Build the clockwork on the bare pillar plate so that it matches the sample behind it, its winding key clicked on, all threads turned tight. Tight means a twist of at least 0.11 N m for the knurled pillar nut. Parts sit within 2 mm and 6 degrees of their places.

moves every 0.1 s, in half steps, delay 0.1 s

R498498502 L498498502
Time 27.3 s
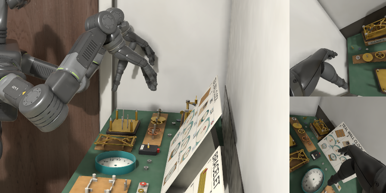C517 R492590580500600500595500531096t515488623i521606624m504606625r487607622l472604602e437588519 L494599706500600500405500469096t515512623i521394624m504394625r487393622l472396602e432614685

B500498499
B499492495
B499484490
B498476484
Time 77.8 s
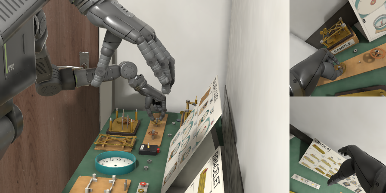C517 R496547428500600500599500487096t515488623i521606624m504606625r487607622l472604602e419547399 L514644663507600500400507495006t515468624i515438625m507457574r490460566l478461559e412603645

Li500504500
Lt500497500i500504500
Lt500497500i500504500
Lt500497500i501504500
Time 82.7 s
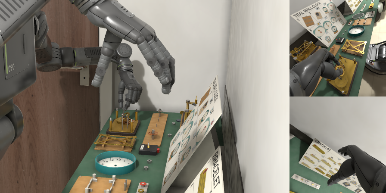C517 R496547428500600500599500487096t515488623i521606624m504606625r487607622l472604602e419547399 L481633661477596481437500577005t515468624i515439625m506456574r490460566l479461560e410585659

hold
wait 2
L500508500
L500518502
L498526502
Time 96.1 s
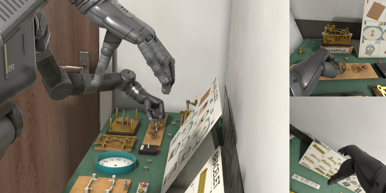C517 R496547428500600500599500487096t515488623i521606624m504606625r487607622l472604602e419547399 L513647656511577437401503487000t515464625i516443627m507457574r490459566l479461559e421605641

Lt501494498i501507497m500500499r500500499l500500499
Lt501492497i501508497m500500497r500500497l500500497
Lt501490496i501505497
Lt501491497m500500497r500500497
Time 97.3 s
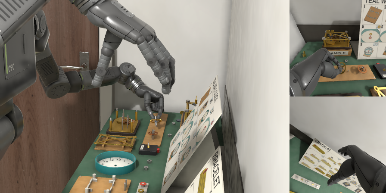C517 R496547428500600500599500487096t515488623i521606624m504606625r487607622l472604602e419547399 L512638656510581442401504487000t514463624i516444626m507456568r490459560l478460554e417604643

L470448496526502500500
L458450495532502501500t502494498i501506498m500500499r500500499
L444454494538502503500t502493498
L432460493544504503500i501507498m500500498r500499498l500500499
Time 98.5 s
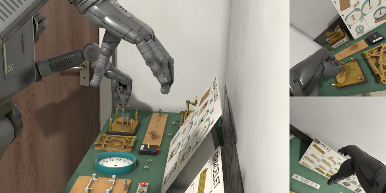C517 R496547428500600500599500487096t515488623i521606624m504606625r487607622l472604602e419547399 L480626656507600503400507495000t515463624i516445626m507456565r490458558l478459552e380599640

hold
L502500500
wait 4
L504500498
hold
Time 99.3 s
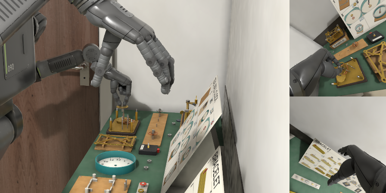C517 R496547428500600500599500487096t515488623i521606624m504606625r487607622l472604602e419547399 L480626656506600504400507495000t515463624i516445626m507456565r490458558l478459552e380599640

hold
hold
L502504500504500502500
L502510500508500503500
L502518498510500503500
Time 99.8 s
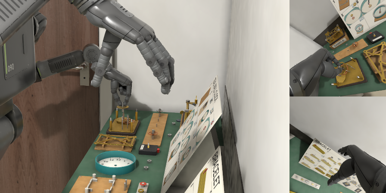C517 R496547428500600500599500487096t515488623i521606624m504606625r487607622l472604602e419547399 L480627656506600505400506495000t515463624i516445626m507456565r490458558l478459552e380600640

L500524498508500501500
L500530498
L500534500502500500500
L502536500
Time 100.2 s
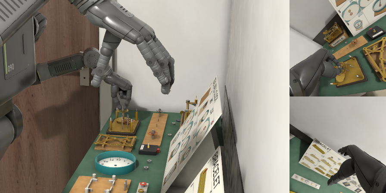C517 R496547428500600500599500487096t515488623i521606624m504606625r487607622l472604602e419547399 L480632655505599509400506496000t515463624i516445626m507456565r490458558l478459552e379601638

L502536500
L502536500
L502534500
L502524500500492500500
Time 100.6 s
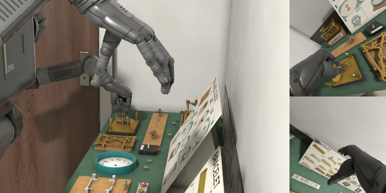C517 R496547428500600500599500487096t515488623i521606624m504606625r487607622l472604602e419547399 L480639656505599510400505496000t515463624i516445626m507456565r490458558l478459552e379603636

L502518500500484500500
L502508498500478500500
L502502498500478500500
L502500498500484500500
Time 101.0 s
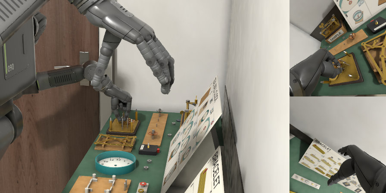C517 R496547428500600500599500487096t515488623i521606624m504606625r487607622l472604602e419547399 L480643656504599510401506487000t515463624i516445626m507456565r490458558l478459552e379606632

L502500500
hold
hold
Lt501496499i501503499
L502498500t499500500i500501500
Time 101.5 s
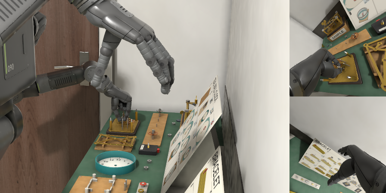C517 R496547428500600500599500487096t515488623i521606624m504606625r487607622l472604602e419547399 L480643656504599510402506480000t515463624i516445626m507456565r490458558l478459552e380607630

L502496500t500501500i500499500
L502494500t500502500i499498500
L502484500t501502500i500498500
L500472500t501503500i500497500
L500454500i499496500m500500501r500500501l500500501
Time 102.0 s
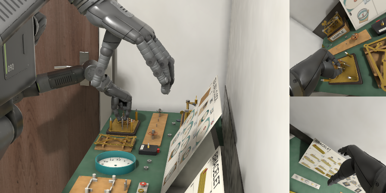C517 R496547428500600500599500487096t515488623i521606624m504606625r487607622l472604602e419547399 L480640655504599510402506480001t515466624i516443626m507456565r490458558l478459552e380607631

L506442496i499496500m500502503r500501504
L534450475498504502500m500502504r500501505l501503503
L562470451494508502500m500502504r500500504l501502504
L584488432492512499500m500501503r500500503l500501503e581518514
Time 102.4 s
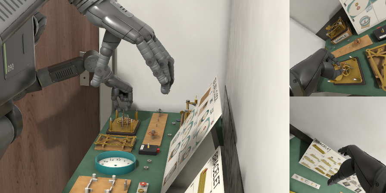C517 R495547428500600500599500487096t515488623i521606624m504606625r487607622l472604602e419547399 L484631652503599509402505482004t515468624i515439626m507458568r490459562l478460554e387606635

L590496429492514499500m500500502l500500502e586520507
L590500425492514499500m500500502r500500502l500500502
L586502429492514499500r500500502
L569512443492512497500m499500502r500501501
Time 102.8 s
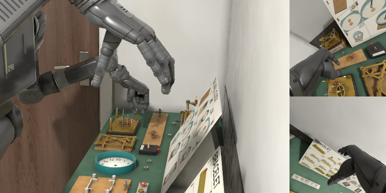C517 R496547428500600500599500487096t515488623i521606624m504606625r487607622l472604602e419547399 L501631638504600504401504490004t515468624i515438626m507458571r490458564l478461558e403610636

L551520460494508498500m499499502r500501501l501500502
L528522478
L511518489498502500500
Lm500499501
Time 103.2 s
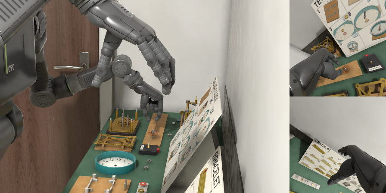C517 R496547428500600500599500488096t515488623i521606624m504606625r487607622l472604602e419547399 L510634631505600501400505495005t515468624i515438626m506457573r490459566l479461560e409611635

hold
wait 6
L500500502
hold
hold
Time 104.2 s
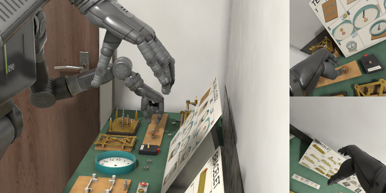C517 R496547428500600500599500487096t515488623i521606624m504606625r487607622l472604602e419547399 L510635631505600500400505495005t515468624i515438626m506457574r490459566l479461560e409611635

hold
L498510500
L498524500
L498534500
L500536502
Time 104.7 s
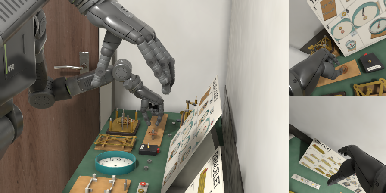C517 R496547428500600500599500487096t515488623i521606624m504606625r487607622l472604602e419547399 L509639631505600500400505495005t515468624i515438626m506457574r490459566l479461560e408612633

L500530502
L500520502
L500510500
hold
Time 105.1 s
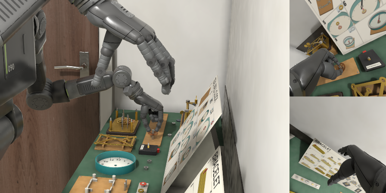C517 R496547428500600500599500487096t515488623i521606624m504606625r487607622l472604602e419547399 L509644631505600500400505495005t515468624i515438626m506457574r490459566l479461560e407613632

hold
hold
L500498498
L500498496
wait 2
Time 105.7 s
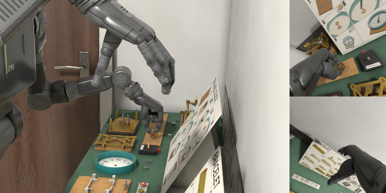C517 R496547428500600500599500487096t515488623i521606624m504606625r487607622l472604602e419547399 L509644630505600500400505495005t515468624i515438626m506457574r490459566l479461560e407613632

hold
Lt500497500i501504500
Lt500495500i501506500
Lt500495500i501506500
L502500500t500495500i501507500
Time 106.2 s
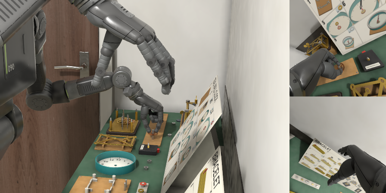C517 R496547428500600500599500487096t515488623i521606624m504606625r487607622l472604602e419547399 L509644630505600500400505495000t515465625i516442626m506457574r490459566l479461560e407613632

Lt500495500i501506499
Lt500497499i500504498
Lt500496498i500505498m500500498r500500498l500500498
Lm500500497r500500497
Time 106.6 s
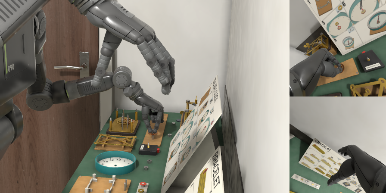C517 R496547428500600500599500487096t515488623i521606624m504606625r487607622l472604602e419547399 L510644630505600500400505495000t515463625i516446626m506457574r490459566l479461560e407613632

Lt500494498i501506498m500500497l500500497
Lm500500497r500500497
Li501506499m500500497l500499498
hold
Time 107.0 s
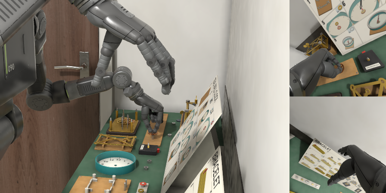C517 R496547428500600500599500487096t515488623i521606624m504606625r487607622l472604602e419547399 L510644630505600500400505495000t515462624i516446625m506456570r490459562l479461557e407613632

hold
L500498502
L500496502
L500494502
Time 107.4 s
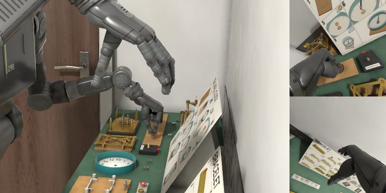C517 R496547428500600500599500487096t515488623i521606624m504606625r487607622l472604602e419547399 L510644630505600500400505495000t515462624i516446626m506457569r490459561l479460556e407613632

L500492502
L500488502t501493499i501506498m500500499r499499499l500500499
L500486502t501493498i501507497r499499498l500500498
L500484502t501493498i501508497m500499498
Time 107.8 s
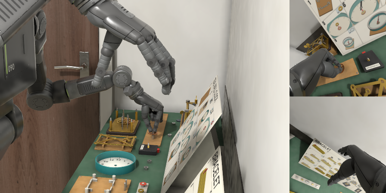C517 R496547428500600500599500487096t515488623i521606624m504606625r487607622l472604602e419547399 L510642630505600500400505495000t516460624i517448626m506457568r490459561l478460555e408613632

L498486502t500494498i501506498m500499498r500499498l500499498
L500486500t500495498
L500488500m500500498
L502490500t500494498r500500499
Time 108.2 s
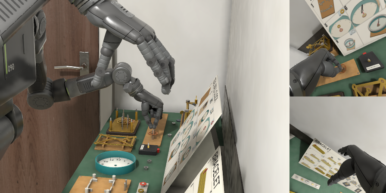C517 R496547428500600500599500488096t515488623i521606624m504606625r487607622l472604602e419547399 L509640630505600500400505495000t515459624i517449626m506456566r490458559l478459553e408612633

L500492500l501500499
hold
hold
Lt500497499i500504498m500500501l500500501
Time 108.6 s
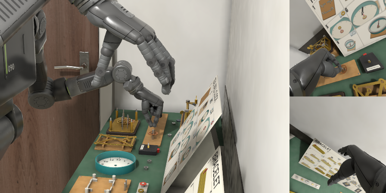C517 R496547428500600500599500487096t515488623i521606624m504606625r487607622l472604602e419547399 L509638630505600500400505495000t515459624i517449626m506456565r490458558l479459552e408612634

Lm500500502r500500501
Li500503499r500500502l500501502
Lm500500502
Lt500497499i501504499
Li501503499
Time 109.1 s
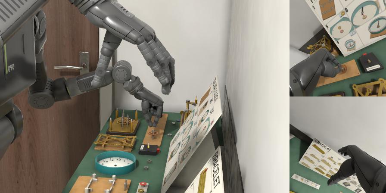C517 R496547428500600500599500487096t515488623i521606624m504606625r487607622l472604602e419547399 L509638630505600500400505495000t515460624i517448626m506456567r490458560l478460554e408612634

Lt500504501i500494501m500500501
Lt500520503i498475503m500501502r500501501l501500501
Lt498541502i498461502m500501505r500500502l501500502
Lt501543500i499453497m500500505r500500502l501501503
Lt501534496i500468495m500500505r500500502l500502503
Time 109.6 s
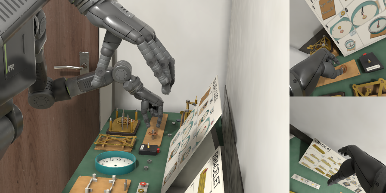C517 R496547428500600500599500487096t515488623i521606624m504606625r487607622l472604602e419547399 L509638630505600500400505495033t514486627i515419629m506457571r490459561l479460556e408612634

Lt501519496r500500502l500501503
Lm500500501r500500502
Lr500500502
hold
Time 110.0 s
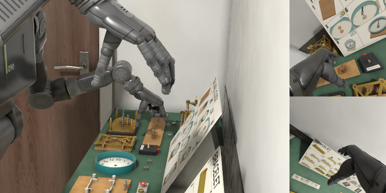C517 R496547428500600500599500487096t515488623i521606624m504606625r487607622l472604602e419547399 L509638630505600500400505495070t515512623i515398625m506456574r490459565l479461559e408612634

Lr500501501l500500501
L500498500t500497501i500503501r500501502
L502492502500500502500t500491502i500509501
L502490502500500504500t500489501i500512500
L504504502500500506500t500489501i500510498
L502522500500500506500t500491498i500509491
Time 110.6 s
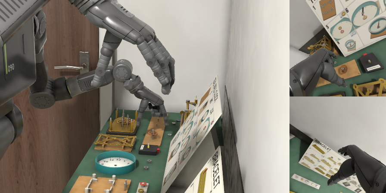C517 R496547428500600500599500487096t515488623i521606624m504606625r487607622l472604602e419547399 L510637630504600500400504495058t515505625i515407626m506456574r490460566l478461560e409611634

L502524500500500506500t500490493i500511484
L502516500t500488486i501510484
Lt501489484i500503492
L500502500t500496491i500503497
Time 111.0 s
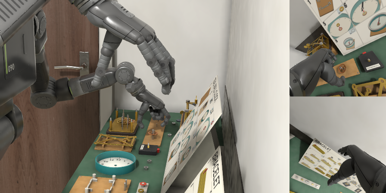C517 R496547428500600500599500487096t515488623i521606624m504606625r487607622l472604602e419547399 L510641630500600500400500495037t515491619i516421611m506456574r490460566l478461560e410612634

Lt500495494i500502499
Lt500496500i501505498m500500499r500500499l501500499
Lt500498498i500500499m500500501l501500500
Lt500497500i500504499m500500499l500500499
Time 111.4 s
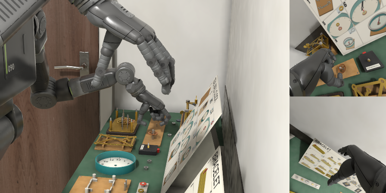C517 R496547428500600500599500487096t515488623i521606624m504606625r487607622l472604602e419547399 L510641630500600500400500495027t516483608i516425607m506456574r490460566l479461559e410612634

Lt501500498i500499500m500500501l500499500
Li500499500r500500501
Ll500500501
L500508502
L498520504
